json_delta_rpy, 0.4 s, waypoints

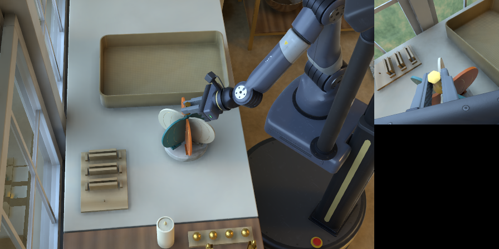R 336 381 209, 75 32 -59, 39 -92 1, 17. Base. Camera -282 1224 1673, 33 -45 -83, -79 -61 2

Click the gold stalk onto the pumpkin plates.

{"arm": {"position": {"x": 0.7, "y": 1.0, "z": -5.5}, "rotation": {"roll": 0.2, "pitch": 1.1, "yaw": 2.8}, "grip": 0.00}, "base": {"forward": -0.4, "left": 0.0, "turn_left": 0.0}}
